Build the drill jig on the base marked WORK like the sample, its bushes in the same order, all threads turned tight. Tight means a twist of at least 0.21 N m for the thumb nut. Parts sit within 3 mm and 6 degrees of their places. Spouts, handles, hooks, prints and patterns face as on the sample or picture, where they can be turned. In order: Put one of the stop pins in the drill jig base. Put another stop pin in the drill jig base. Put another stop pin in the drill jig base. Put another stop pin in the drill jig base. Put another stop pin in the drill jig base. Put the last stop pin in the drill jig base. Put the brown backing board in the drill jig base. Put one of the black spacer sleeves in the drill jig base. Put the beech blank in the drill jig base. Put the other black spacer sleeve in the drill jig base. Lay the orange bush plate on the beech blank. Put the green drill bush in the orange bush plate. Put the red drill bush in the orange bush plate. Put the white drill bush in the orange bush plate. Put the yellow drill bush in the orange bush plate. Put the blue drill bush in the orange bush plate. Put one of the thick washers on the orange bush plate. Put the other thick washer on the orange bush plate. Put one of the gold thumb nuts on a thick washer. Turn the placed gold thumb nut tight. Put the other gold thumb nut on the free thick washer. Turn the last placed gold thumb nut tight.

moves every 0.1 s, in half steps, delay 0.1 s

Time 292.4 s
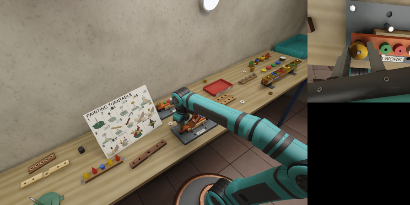C539 R520691418500600500567500575031

R497500500500462500500
R499500498500430500500
R500500497500404500500
R501498497500382500500
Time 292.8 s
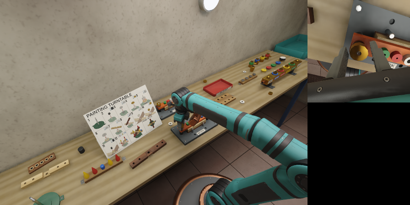C539 R520691418500600500537500593042

R499498498500370500500
R498498498500366500500
R498498498500364500500
R500498498500364500500
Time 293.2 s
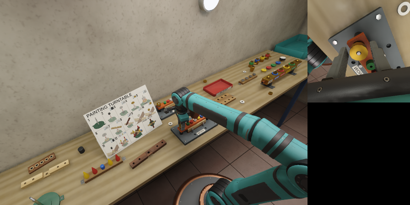C539 R520691418500600500458500591042

R501498498500364500500
R501498498502364501500
R499498499501364501500
R499498498501364502500
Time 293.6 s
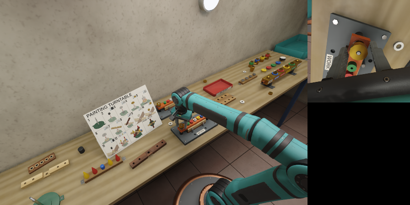C539 R520691418500600500405500530042

R499498498500364500500
R500498498500364500500
R500498498500364500500
R499498497500364500500
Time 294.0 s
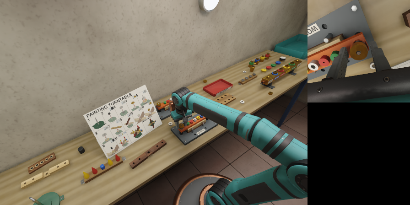C539 R520691418500600500414500449042

R498500499500364500500
R499500499500364500500
R500500500500364500500
R501498497500364500500
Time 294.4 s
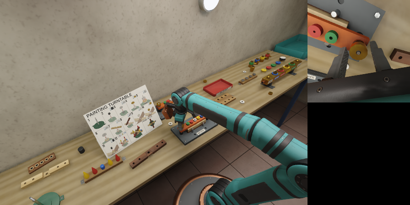C539 R520691418500600500480500402042

R500498498500364500500
R500498498500364500500
R500498500500364500500
R501498498500364500500
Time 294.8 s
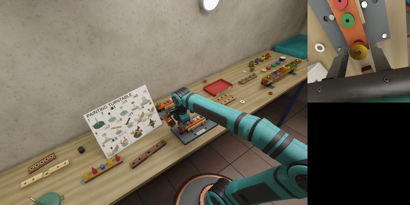C539 R520691418500600500559500419042

R500498497500364500500
R499498499500364500500
R499498498500368500500
R499498498499384498500
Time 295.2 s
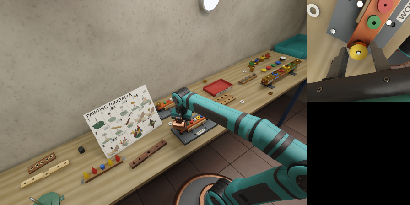C539 R520691418500600500599501489042

R500498498500408498500
R498498498500444498500
R498500500500474500500
hold
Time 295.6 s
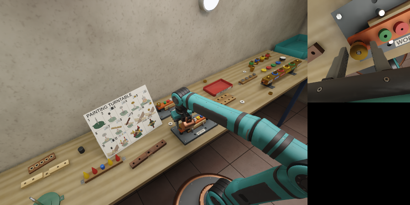C539 R520691418500600500595500531042

hold
R501498498
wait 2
R499498497500500500460
R499498497500500500460
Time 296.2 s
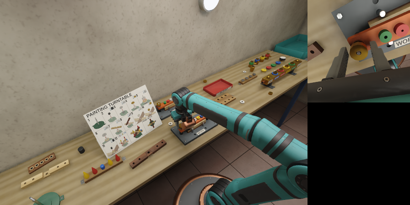C539 R520691418500600500595500532031

R499498497500500500469
hold
R499498497500508500500
R499498497500524500500
R499498497500552500500
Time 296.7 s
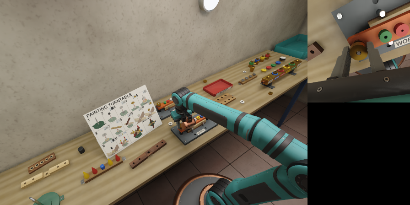C539 R520691418500600500596500529031

R499498498500582500500
R498498498500608500500
R498498498500624500500
R500498498500632500500
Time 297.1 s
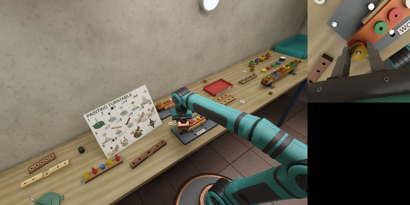C539 R520691418500600500595500469031

R499498498500636500500
R499498498500636500500
R499498499500636500500
R498498499500636500500
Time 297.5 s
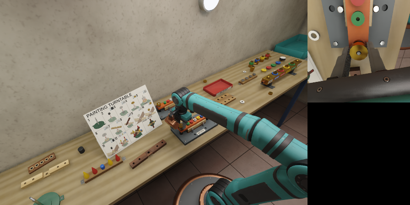C539 R520691418500600500551500414031

R499498497500636500500
R498498498500636500500
R498498498500636500500
R500498498500638500500
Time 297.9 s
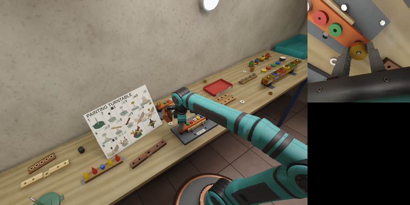C539 R520691418500600500460500408031

R499498498500638500500
R499498498500636500500
R499498499500636500500
R498496499500636500500
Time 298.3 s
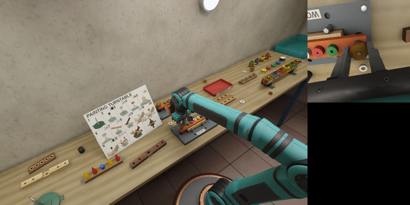C539 R520692418500600500405500468031

R499496497500636500500
R498496498500636500500
R500496498500636500500
R499496498500636500500
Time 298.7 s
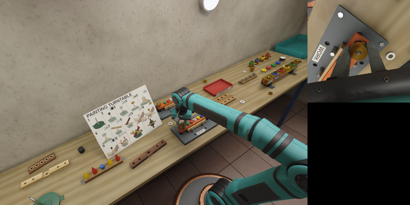C539 R520692418500600500408500540031

R499496498500636500500
R499496498500636500500
R498496499500636500500
R499496497500636500500
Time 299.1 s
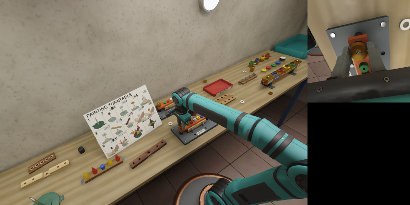C539 R520692418500600500468500595031

R498496498500636500500
R498496498500626500500
R500496498500608500500
R499496498500576500500
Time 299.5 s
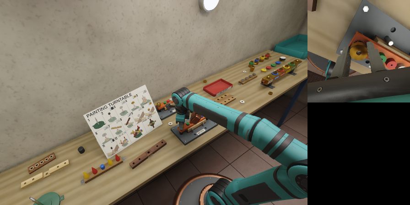C539 R520692418500600500546500589031

R499496498500540500500
hold
R499496498500502500500
hold
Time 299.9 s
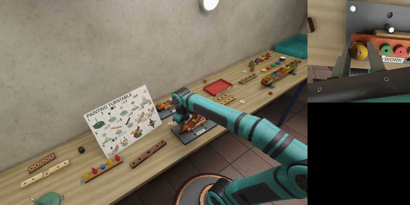C539 R520692418500600500567500575031

hold
R499498499500484500511
R499498499500464500500
R499500498500432500500
R500500497500404500500
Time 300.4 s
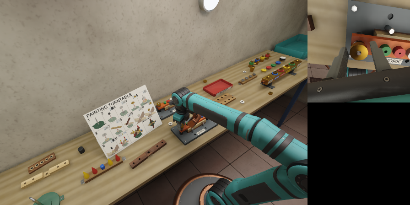C539 R520692418500600500556500583042

R501500497500382500500
R499498498500370500500
R500498498502366500500
R498498498502364500500
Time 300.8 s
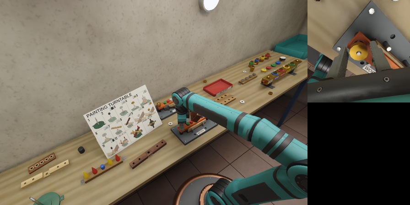C539 R520692418500600499489500599042

R500500498502364500500
R499500497500364500500
R501500498500364500500
R499498499500364500500
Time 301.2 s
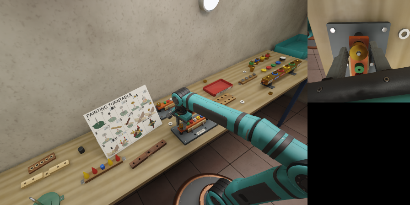C539 R520692418500600500419500558042

R499498498502364499500
R499498498502364499500
R500498498500364500500
R500498498500364500500
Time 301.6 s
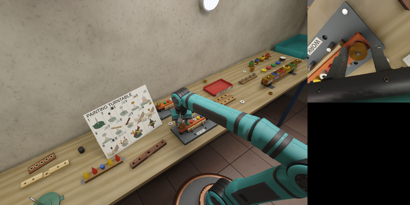C539 R520692418500600500402500479042

R500498500500364500500
R501498498500364500500
R500498497500364500500
R499498498500364500500
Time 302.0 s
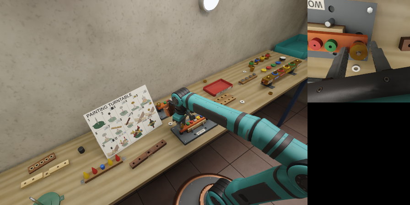C539 R520692418500600500450500413042

R499498498500364500500
R500498500500364500500
R500498498498364500500
R498498498498364500500
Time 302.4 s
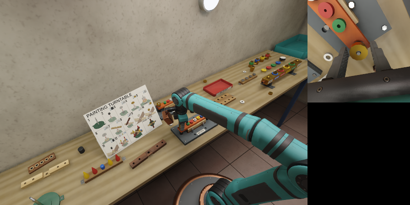C539 R520692418500600501531501405042

R499500497500364500500
R498500499500364500500
R500498500500364500500
R499498498500368500500
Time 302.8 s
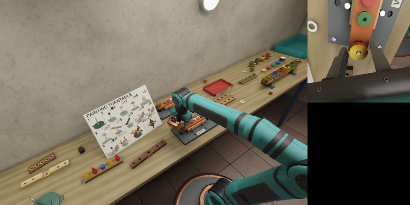C539 R520692418500600500591500459042

R499498498500384500500
R500498498500408500500
R500498498500444498500
R500498498500474498500
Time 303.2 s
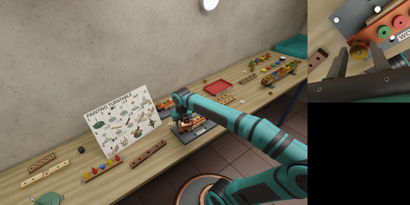C539 R520692418500600500597501525042

hold
hold
hold
R498500499500500500460
R498500499500500500460
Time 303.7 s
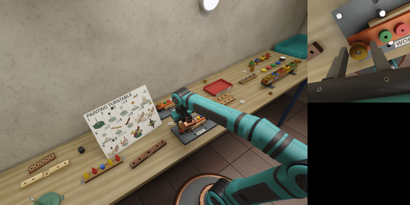C539 R520692418500600500595500531042

R498498499500500500460
hold
R499498497500510500500
R499498497500524500500
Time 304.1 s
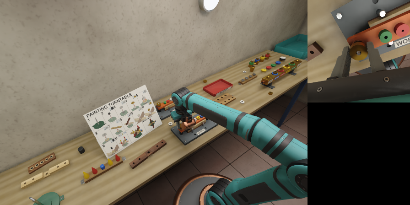C539 R520692418500600500595500530031

R499498497500552500500
R499498498500582500500
R498498498500608500500
R498498498500624500500
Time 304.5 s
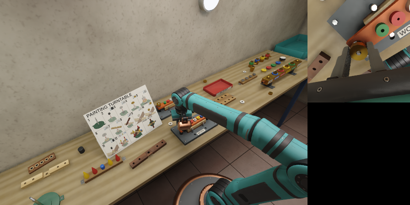C539 R520692418500600500599500488031

R500498498500632500500
R499498498500636500500
R499498498500636500500
R499498499500636500500
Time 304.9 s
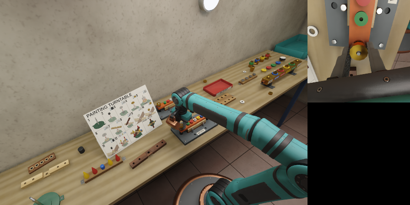C539 R520692418500600500559500419031

R498498499500636500500
R499498497500636500500
R498498498500636500500
R500498498500636500500
